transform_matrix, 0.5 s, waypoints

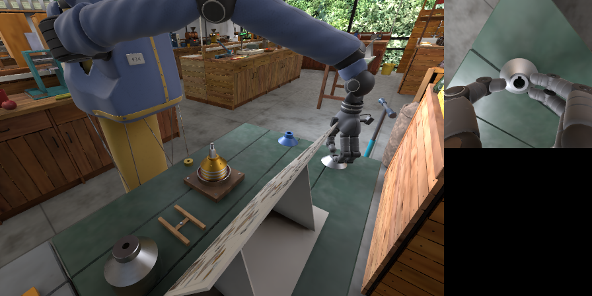R 934 194 28, -1 0 -100, 57 -82 0, 41, tips 0 -32 159, 15 30 160, -15 31 160. Base. Camera 977 -547 452, -53 67 -52, 80 60 -3
matrix: 0.824 0.567 -0.009 0.934 0.567 -0.824 -0.004 0.194 -0.009 -0.002 -1.000 0.028; gripper: 0.041; thumb: 0.000 -0.032 0.159; index: 0.015 0.030 0.160; middle: -0.015 0.031 0.160
base: 0.000 0.000 0.000

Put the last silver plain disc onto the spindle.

matrix: 0.819 0.573 -0.009 0.935 0.573 -0.819 -0.003 0.194 -0.009 -0.002 -1.000 0.028; gripper: 0.016; thumb: 0.000 -0.023 0.158; index: 0.015 0.022 0.160; middle: -0.015 0.023 0.160
